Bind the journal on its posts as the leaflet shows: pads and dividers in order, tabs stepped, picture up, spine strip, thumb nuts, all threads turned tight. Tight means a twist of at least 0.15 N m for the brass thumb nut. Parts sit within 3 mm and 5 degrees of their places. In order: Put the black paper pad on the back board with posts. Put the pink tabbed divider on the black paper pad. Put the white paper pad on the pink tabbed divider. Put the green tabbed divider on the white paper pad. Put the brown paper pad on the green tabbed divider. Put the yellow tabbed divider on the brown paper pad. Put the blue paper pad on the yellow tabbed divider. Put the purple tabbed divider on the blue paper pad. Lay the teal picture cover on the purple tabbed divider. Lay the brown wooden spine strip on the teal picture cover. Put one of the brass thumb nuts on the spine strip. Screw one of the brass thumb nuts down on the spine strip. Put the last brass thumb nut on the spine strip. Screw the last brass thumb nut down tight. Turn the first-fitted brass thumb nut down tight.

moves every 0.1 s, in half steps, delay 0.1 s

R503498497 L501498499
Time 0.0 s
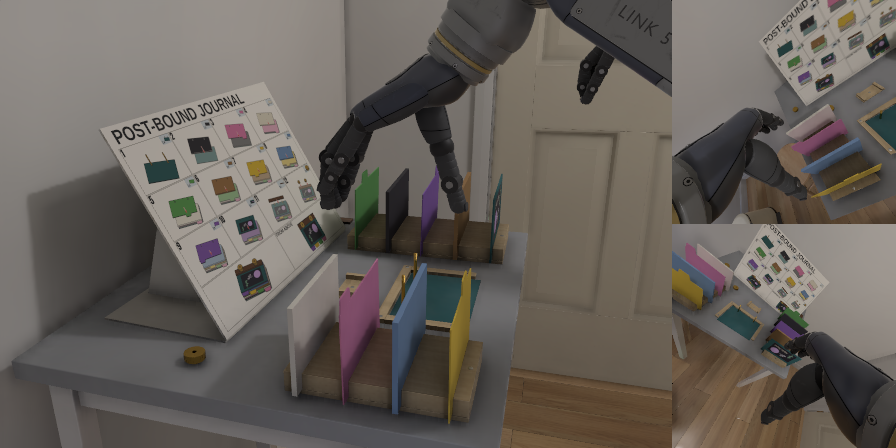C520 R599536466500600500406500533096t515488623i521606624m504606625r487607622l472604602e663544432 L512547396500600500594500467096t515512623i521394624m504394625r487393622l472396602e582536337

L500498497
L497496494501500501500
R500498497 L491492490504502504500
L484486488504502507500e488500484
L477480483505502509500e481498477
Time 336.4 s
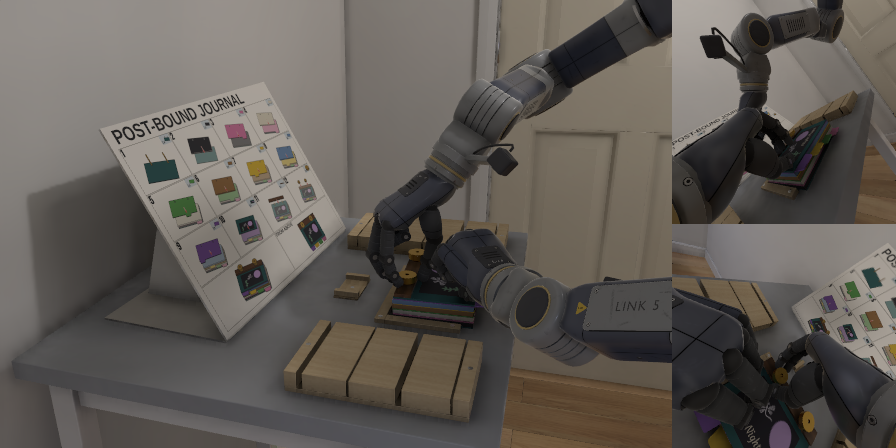C520 R521590446500600500403500477025t516523625i524562625m506564626r489543556l478542551e583540522 L538590438482570569518572433011t515465624i523439625m506440625r490460566l479461560e580546320

Rt499496500i500519500m500508500r501497504l500499503
Rt499500500i499504500r500499505l501498505
Ri499496500
Rt500501500r500501503
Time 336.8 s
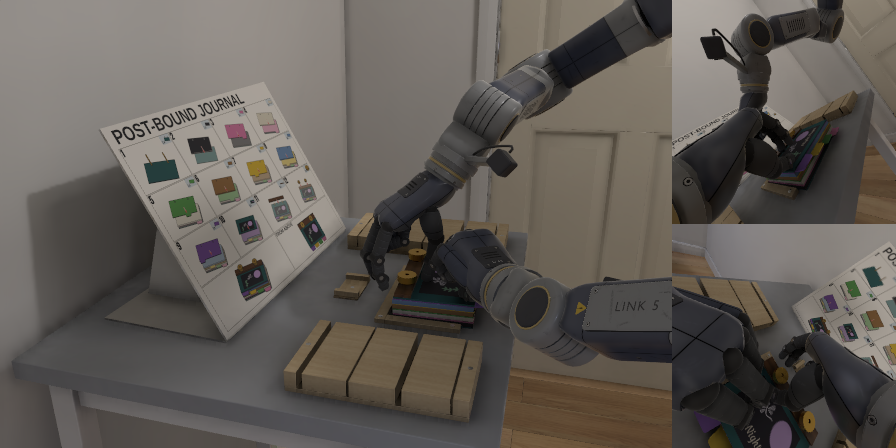C520 R520591446500600500403500477045t515518625i524580625m506575626r490540563l478539557e583540522 L538590438482570569518572433011t515466624i523439625m506440625r490460566l479461560e580546320

Ri500497500r500500502l500500502
Rr500500502
Ri500499500
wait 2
R502498499
R504498501
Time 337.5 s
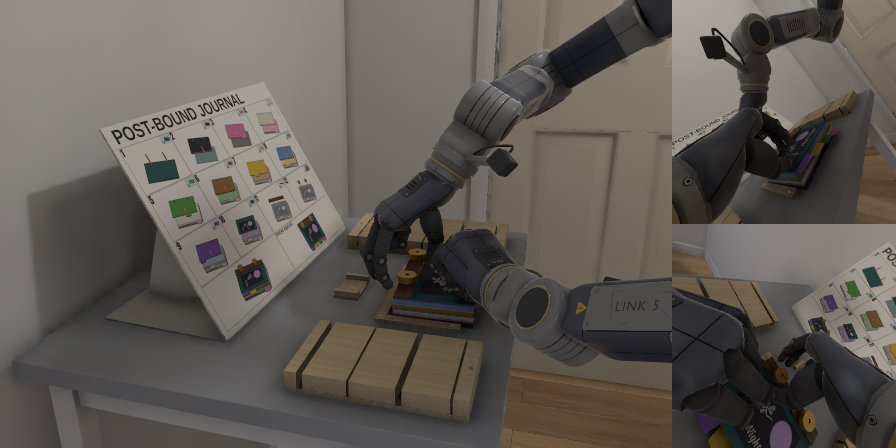C520 R521590446500600500403500477042t515518625i524575625m506575626r490540566l478539560e583540522 L538590438482570569518572433011t515466624i523439625m506440625r490460566l479461560e580546320

R504498501e497492503
Re496492501
hold
hold
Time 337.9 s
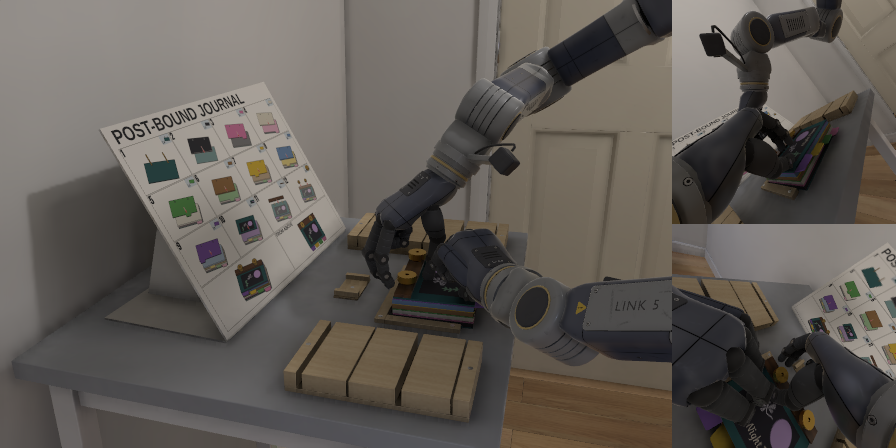C520 R521590446500600500403500477042t515518625i524575625m506575626r490540566l478539560e583539523 L538590438482570569518572433011t515466624i523439625m506440625r490460566l479461560e580546320

R501502502499460498500
R501502502499422498500
R499498504500420500500
R503498501498428501500
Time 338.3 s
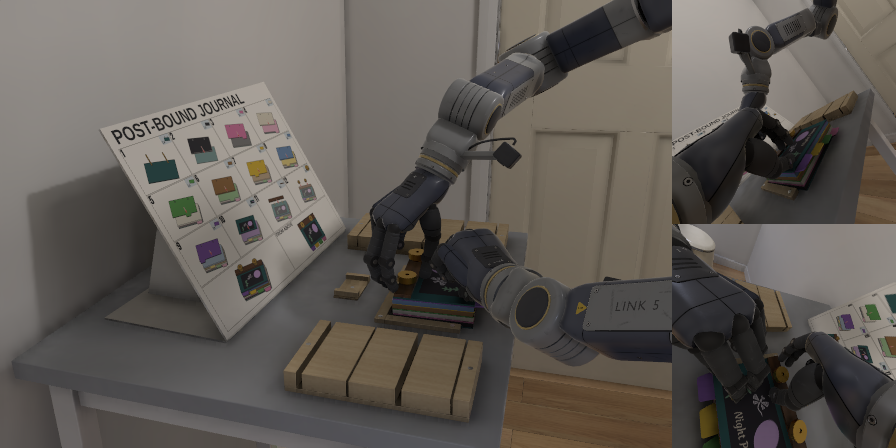C520 R521591446501600501417501444043t515518625i523577625m506575626r490540566l478539560e583533527 L538590438482570569518572433011t515466624i523439625m506440625r490460566l479461560e580546320

R506500498497432499500
R507500496497432499500i503498500
R508500493498430501500i505497500
R512500492499422498500i506498500
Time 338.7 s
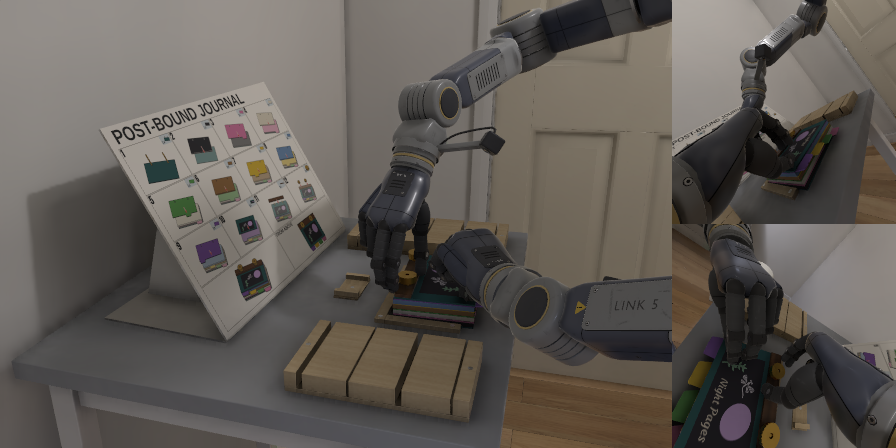C520 R519590447500600501452501412044t531518624i517580625m506575626r490540566l478539560e579523529 L538590438482570569519572433011t516466624i523439625m506440625r490460566l479461560e580545320

R516498491499408496500e467516458
R522498489497418497500i509499500e465510457 Lt495525502
R522500489497452497500i506498500
Rt496502500i501500500m500499500
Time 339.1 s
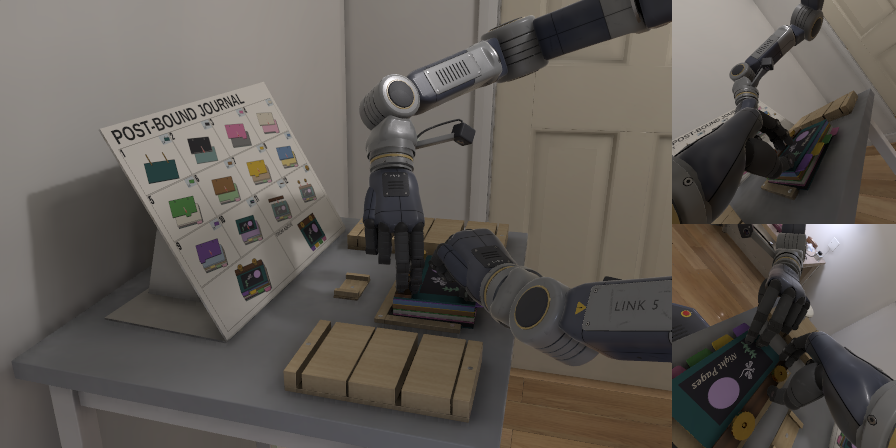C520 R521590446500600500502500400043t517519625i523578625m506575626r490540566l478539560e574525523 L538590438482570569519572433011t515466624i523439625m506440625r490460566l479461560e580545320

R500502500500494500500t499500500i500497500m500500499 Lt496525503
R500502500
Rt499499500m500501500 Lt497524503
hold
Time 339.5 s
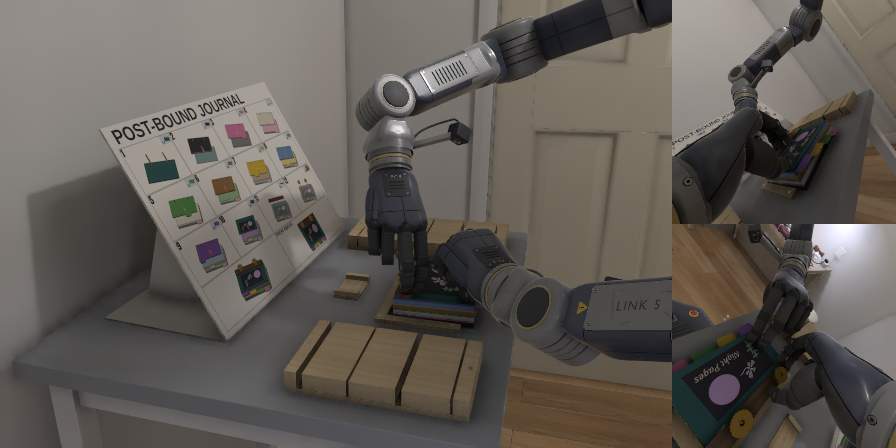C520 R521590446500600500506500400041t516519625i524575625m506575625r490540566l478539560e573526521 L538590438482570570518572433011t515466624i523439625m506440625r490460566l479461560e580546320

hold
Rt499505500i500495500m500495500
hold
Rt499505500i500495500m500495500
R502502499t500506500i500495500m500495500
Ri500495500m500495500
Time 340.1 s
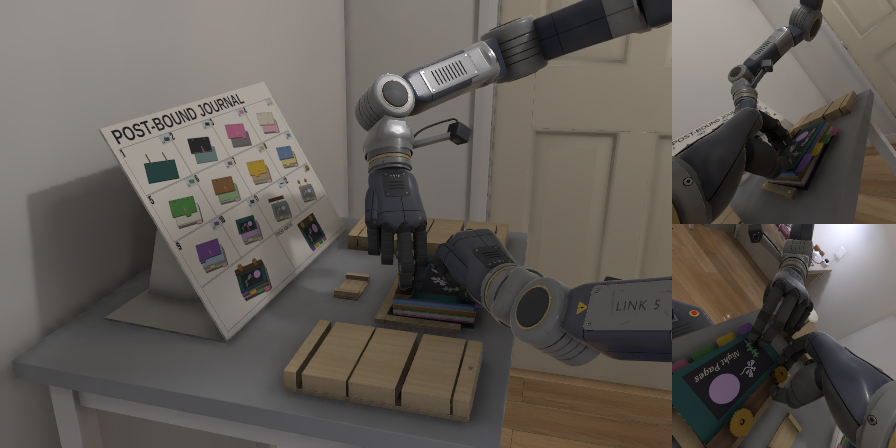C520 R521590446500600500506500400034t515522625i524570625m506570625r490540566l478539560e573525521 L538590438482570569518572433011t515466624i523439625m506440625r490460566l479461560e580545320

Rt500506499i500495500m500495500
Rt500507499i500495500m500495500
Ri500495500m500495500
Rt500504500i500499500m501500500
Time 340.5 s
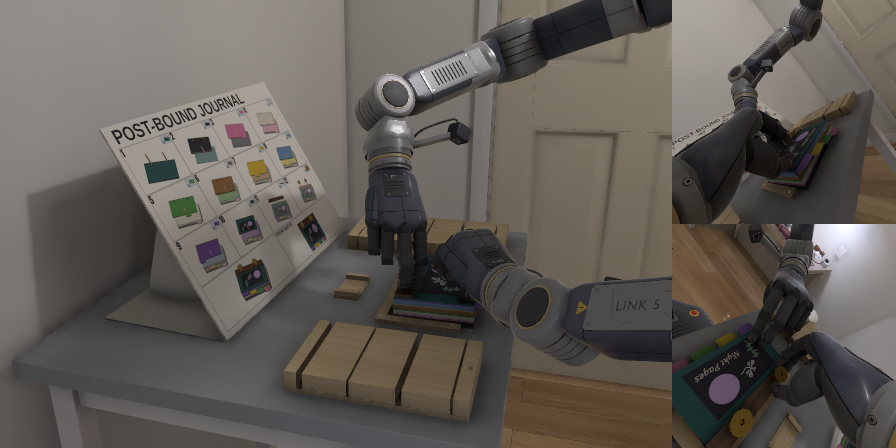C520 R521590446500600500506500400022t515527624i524564626m506564625r490540566l478539560e573525521 L538590438482570569518572433011t515466624i523439625m506440625r490460566l479461560e580545320

Rt500508498i499496498m500497498r500500499l501500499
Rt501517495i499492497m500493496r500500497l501500497
Rt502524491i498488496m499489495
R503500501500516500500t502522492r500500497l501500497
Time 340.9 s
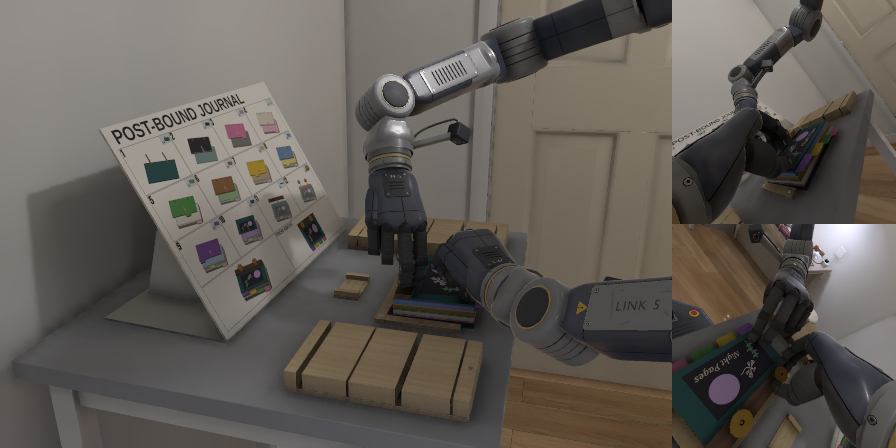C520 R521590446500600500506500400019t515529624i524563625m506563625r490540564l479539558e573526521 L538590438482570569518572433011t515466624i523439625m506440625r490460566l479461560e580545320

R503500501500544500500t502522492i498487496m499489496r500500497
R502500499500562500500l500500498e526490534
R500502500500568500500t504522493r500500497l500500498
R501502502500568500500
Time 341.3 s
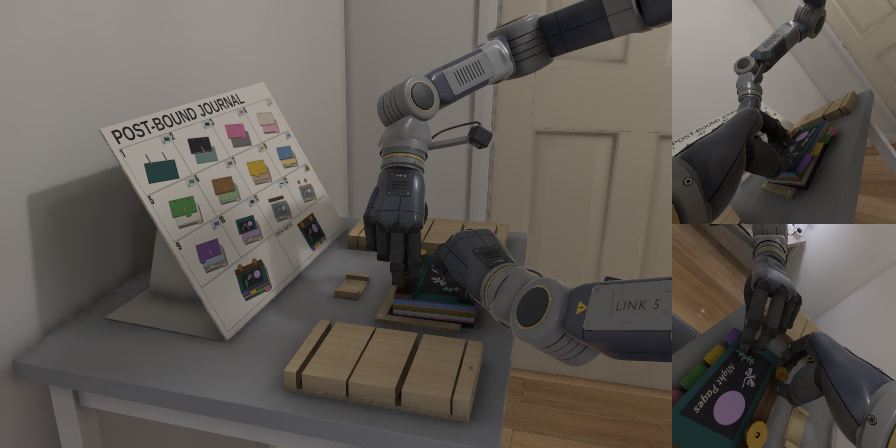C520 R521590446500600501472501404016t511531623i524561625m505562625r490540561l479539555e576525526 L538590438482570569518572433011t515466624i523439625m506440625r490460566l479461560e580546320

R501502502500568500500t510522493i498491497m500488495r500501497l500501498e518504515
R499500503500554500500e523532505
R499500503500528500500t513522493r500501498l500501498
Rt514521492i497490496r500501499
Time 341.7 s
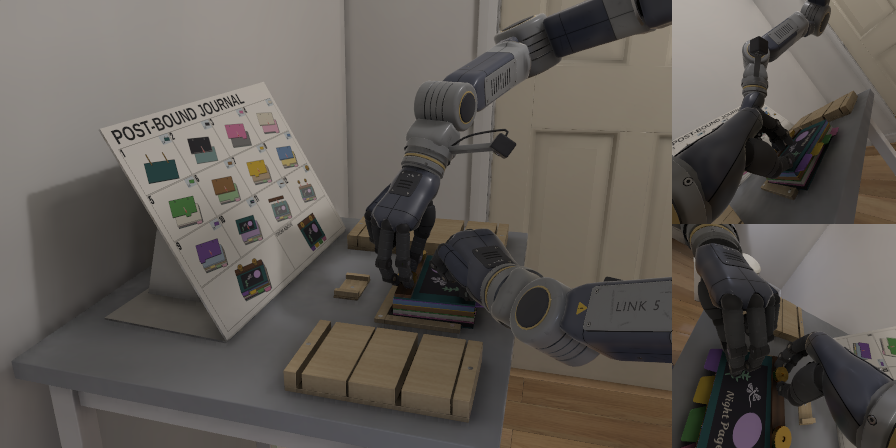C520 R521590446500600500435500424015t509532623i525561625m506562625r490541558l478540553e581525530 L538590438482570569518572433011t515465624i523439625m506440625r490460566l479461560e580546320

hold
R502500499500500500500t514521493i497488496r499501499l500501499 Lt496525502
hold
Rt515522493m500490496r500501499
R504500499500518500500
R506502498502546499500
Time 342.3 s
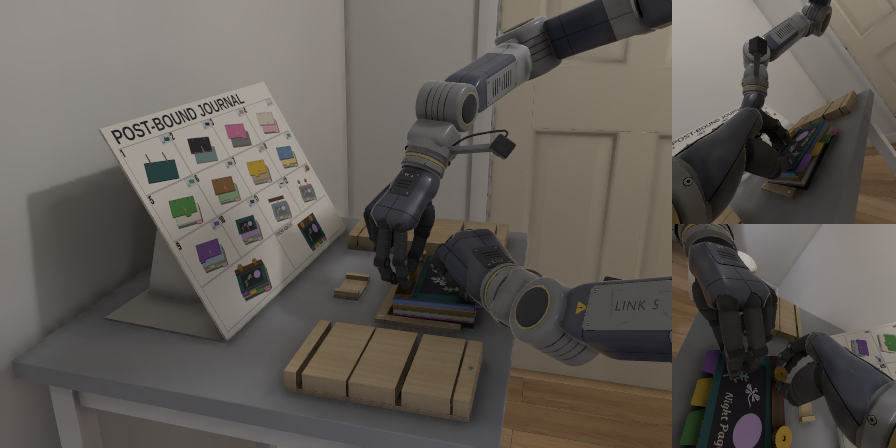C520 R521590446500600500433500426015t510531623i525562625m506561625r490542556l478542551e582527530 L538590438482570569518572433011t515466623i523439625m506440625r490460566l479461560e580546320

R505502496501568497500t515522492
R503502497500578500500i496486495
R502500499501568502500
R499500504500538500500t500518493i497490496m499487494
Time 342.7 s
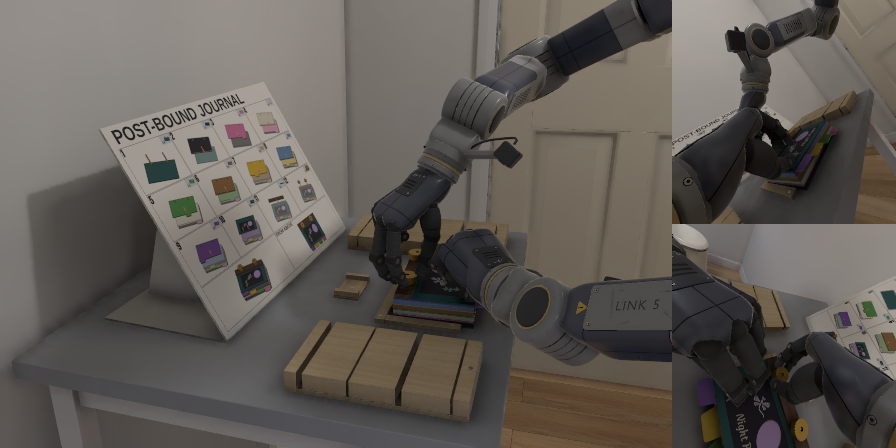C520 R521590445500600500408500461013t523533623i524560625m506563625r490542556l478542551e584536525 L538590438482570569518572433011t515466623i523439625m506440625r490460566l479461560e580546320

R501500508502514499500t493509497m499485493
Rt491506498i499492497m500488495
Ri499492498
Rt492504499i499494498m500490496
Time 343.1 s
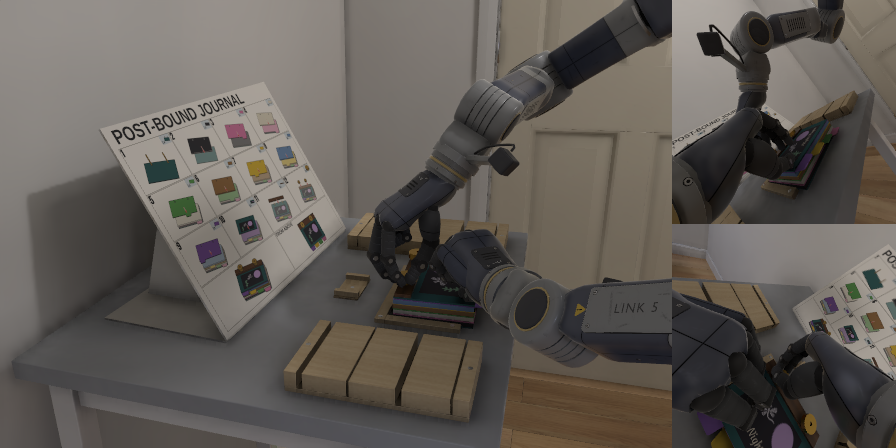C520 R521590445500600499403499477000t527547619i522556624m505561625r490543556l478542551e584540522 L538590438482569570519572433011t516466623i523439625m506440625r490460566l479461560e580546320

Rt493493502i500502500m500498498r500500503l501499503
Rt490479505i501513501m500509500r500499504
Rt489472506i501516501m501513500r500498508l501498507 Lt496524503
Rt488470505i501514501m500513501r500499504l500499504 Lt496524503
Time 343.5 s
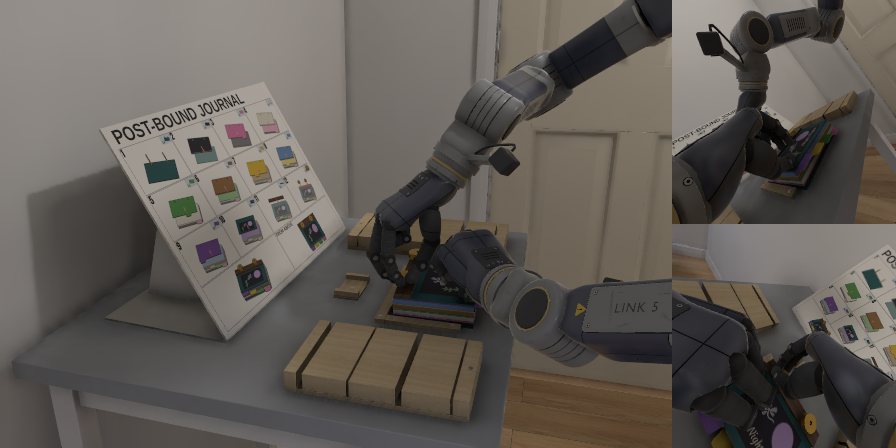C520 R521590445499600499403499477003t526544619i523561624m506564625r490542559l479541553e584540522 L538590438482569570519572433011t515466623i523439625m506440625r490460566l479461560e580546320

Rt489479501m500506500
Rt497495500r500500502l500500502 Lt497523503
Rt500502500
hold
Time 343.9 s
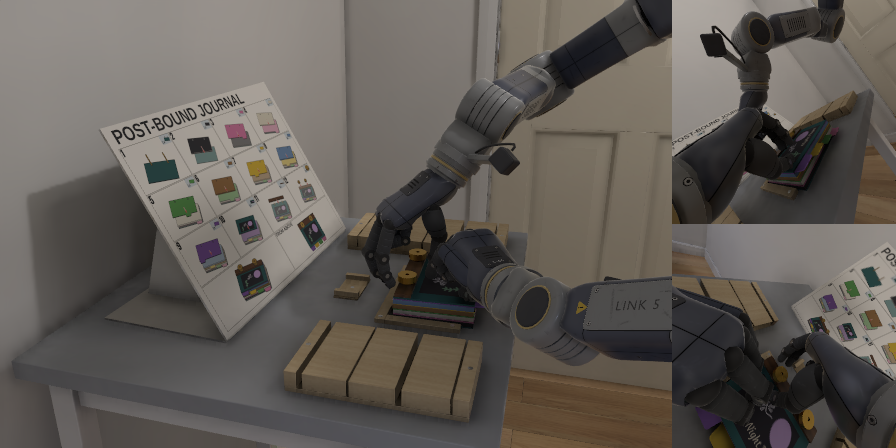C520 R521590446500600500403500477046t513514624i524575625m506575625r490541563l478539558e584540522 L538590438482570569518572433011t515466624i523439625m506440625r490460566l479461560e580546320

Rt501503500r500500502l500500501 Lt497523503
hold
hold
R501502502500460500500e496464527
R501502502499422498500
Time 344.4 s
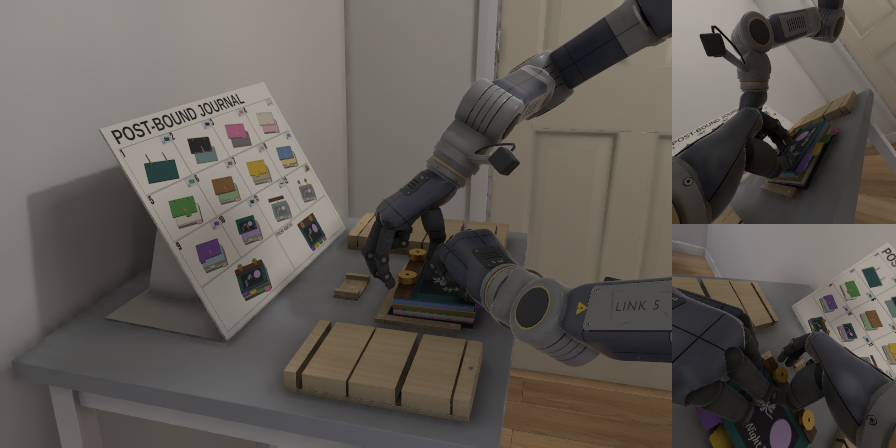C520 R521590446500600500403500477042t515518624i524575625m506575625r490541566l478539560e584540522 L538590438482570569518572433011t515465624i523439625m506440625r490460566l479461560e580546320

R500500506499420498500
R503498501498428501500
R506500498498432501500
R505500496497432499500t496503499i502498499 Lt496524502
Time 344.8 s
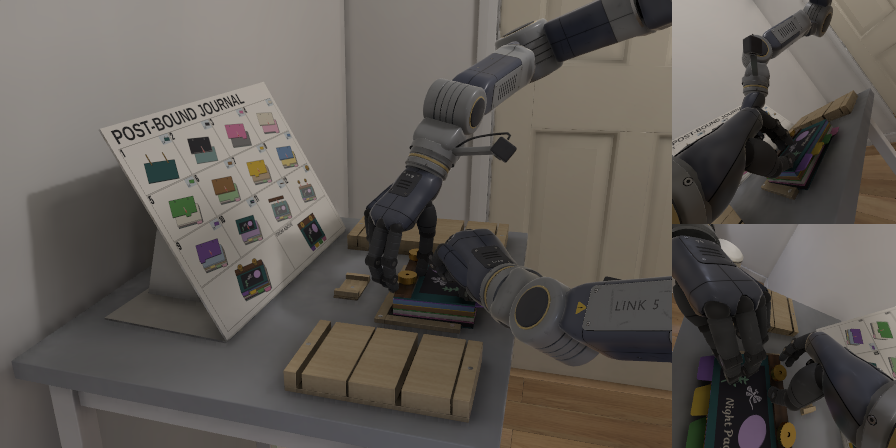C520 R520590447500600501429501429044t519518625i521579626m506575625r490541566l478539560e581526530 L538590438482570569519572433011t516465624i523439625m506440625r490460566l479461560e580545319

R508500493497430499500t492509499i504494500m500497500r500500498l501500499
R510500492499422498500t488515498i505490499m500494499r500500497l501500497
R514498491499408498500t484522496i506486498m501490497 Lt495524503
R520498489497418497500r500500497l500500497e465510457
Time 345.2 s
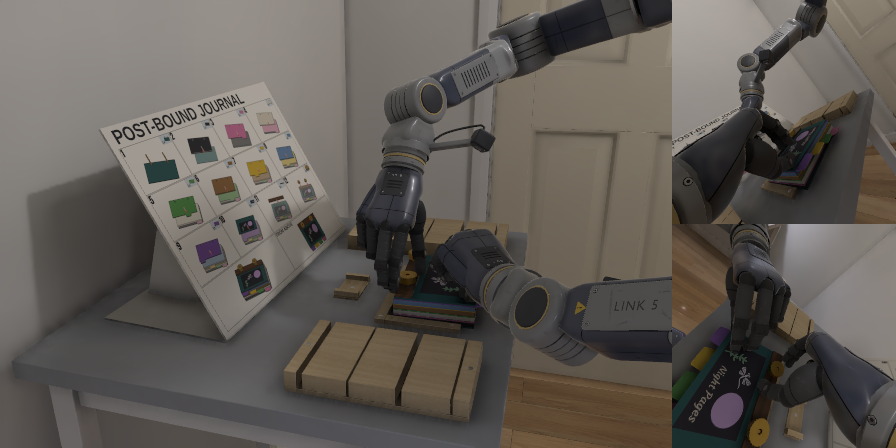C520 R518590448499600501469501405040t539522622i515580625m505574625r490541565l479539558e577525527 L538590438482570569519572433011t516466623i523439625m506440625r490460566l479461560e580545319

R530502488498452494500t490488502i508497500m501504501r500500502l500500502e479504473
R516498497499482498500t499482504r500500502l500500502e492502490 Lt493524503
Rt500482502i502506501
R500500500t500494501i500502501r500500501l500500501
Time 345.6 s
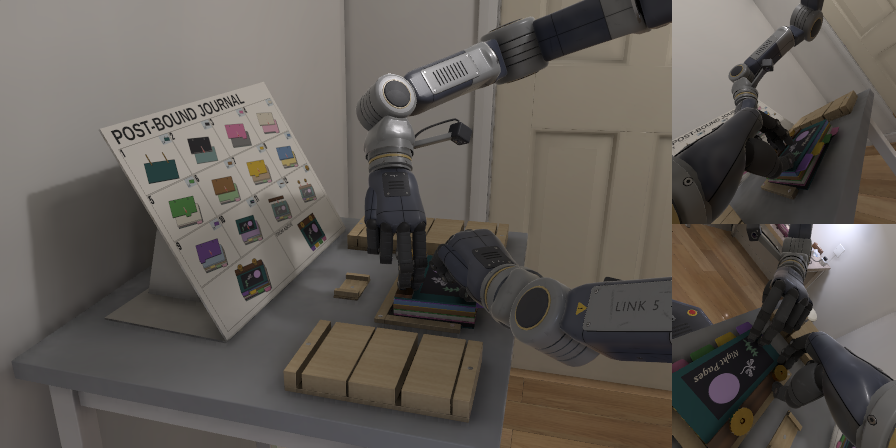C520 R521590446500600500505500400035t515523624i524573625m506573624r490540565l479539558e573526522 L538590438482570569518572433011t515466624i523439625m506440625r490460566l479461560e580546320

Rt500500499 Lt496524502
Rt500503500l500500501 Lt496524502
hold
R504500499t500505500i500494499m500497500
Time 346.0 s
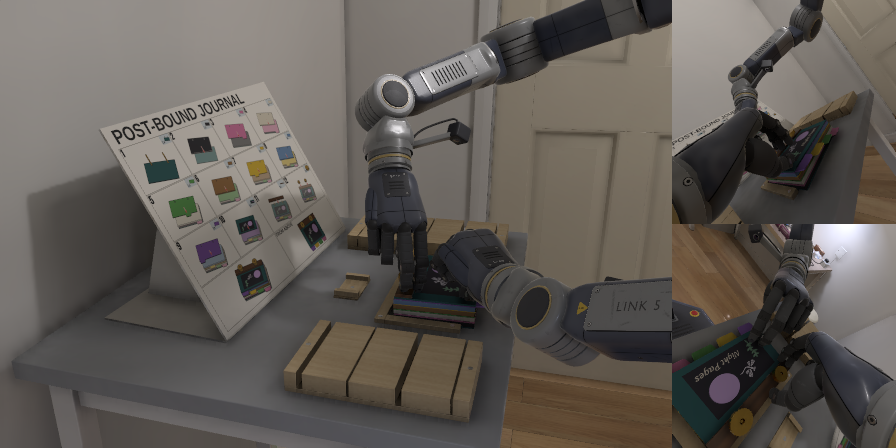C520 R521590446500600500506500400042t515518624i524575626m506575625r490540566l479539559e573526521 L538590438482570569519572433011t515465624i523439625m506440625r490460566l479461560e580546320

Rt500505500i500493500m500496501 Lt496525502
Rt500505500i500494500m500496501
R501502502t500505500i500495500m500495500
Rt500505500i500494500m500494500
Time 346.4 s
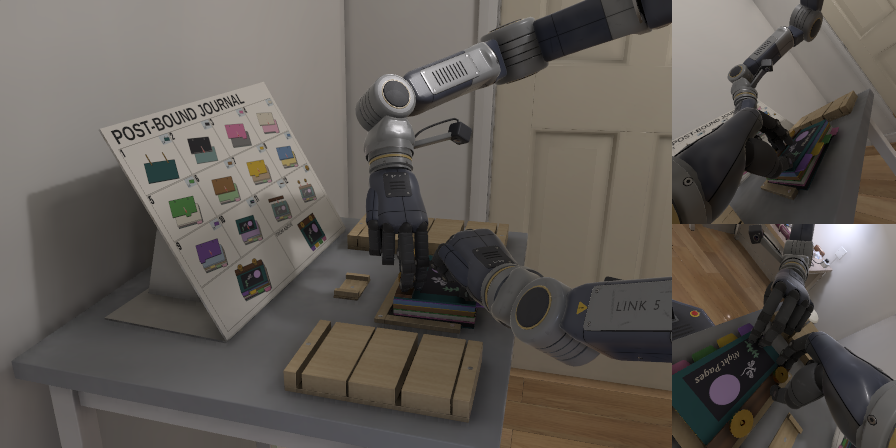C520 R521590446500600500506500400033t515522625i524569626m506571626r490540566l479539559e573526521 L538590438482570569518572433011t515465624i523439625m506440625r490460566l479461560e580546320

Rt500505500i500494500m500494500
Rt500506500i500494500m500495500
Rt500506500i500499500m500494500
Rt500506499m500499499
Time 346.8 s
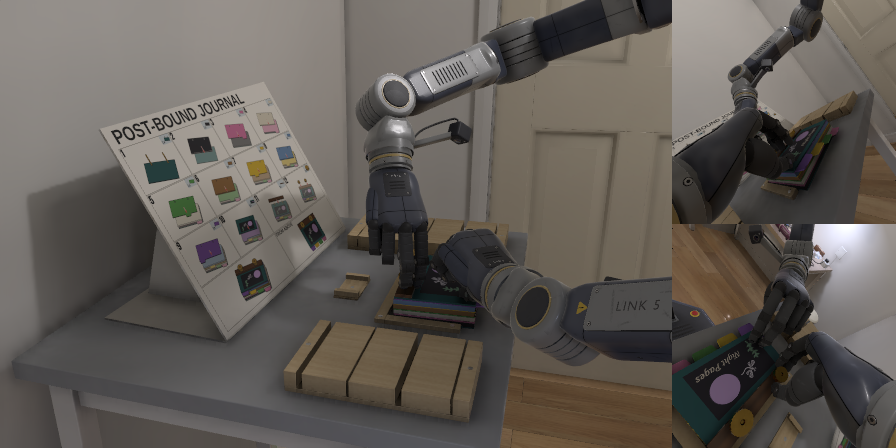C520 R521590446500600500506500400022t515527625i524563626m506564626r490540566l479539559e573526521 L538590438482570569518572433011t515466624i523439625m506440625r490460566l479461560e580546320

Rt500503499i499496499m500498499 Lt497525503
Rt501509498i499493498m500496498r500500499l500500499
Rt501515496i498490497m500492497r500500497l500500497
R501502502500506500500t502519494i498489496m500490496l501500497
R501502502500530500500r500500497
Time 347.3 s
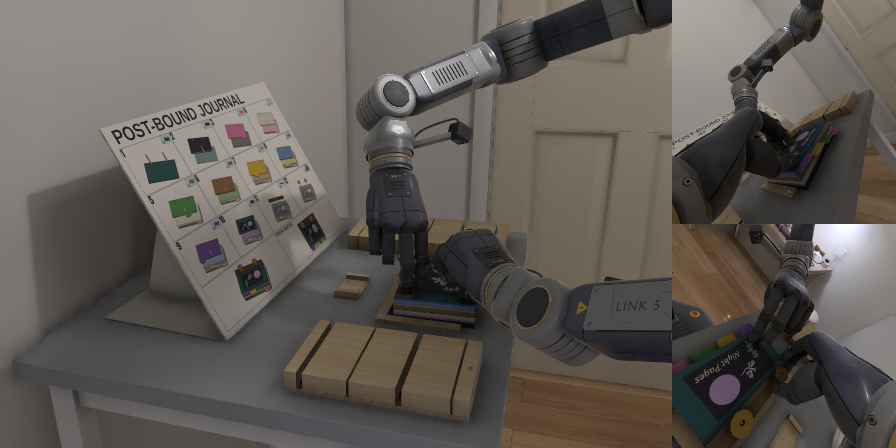C520 R521590446500600500505500400018t515529625i524562626m506563625r490540564l478539557e573526521 L538590438482570569518572433011t515465624i523439625m506440625r490460566l479461560e580546320

R501502502500554500500r500500497l501501498e528494533
R501502502501566502500i498490497l500500498 Lt496525502
R499502503501570502500t506518495r499500497l500500498
R499502503500568500500t509518495i498492498l500500498e518488523
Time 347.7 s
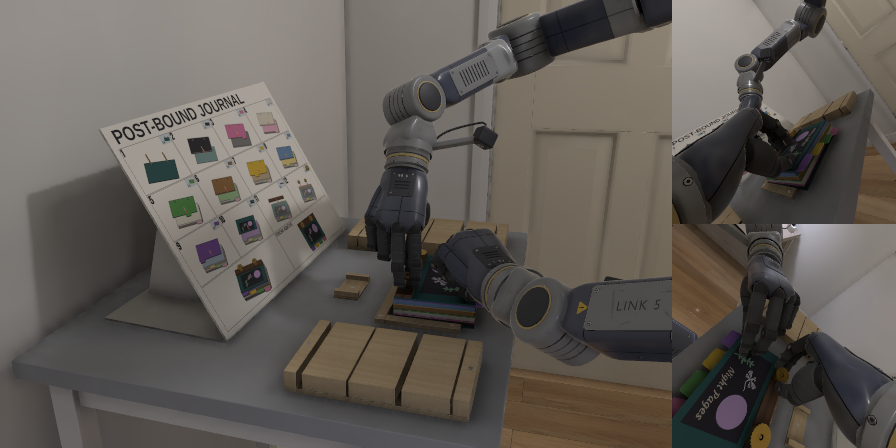C520 R522590446500600501466501406017t510530624i524560625m507564625r491540560l479540555e577524527 L538590438482570569518572433011t515466624i523439625m506440625r490460566l479461560e580546320

R499502503498564501500r500501497l500501498e518510511 Lt497525502
R499502503498542501500
hold
R496502506503504501500i499494498m499488495r500501499l500501498
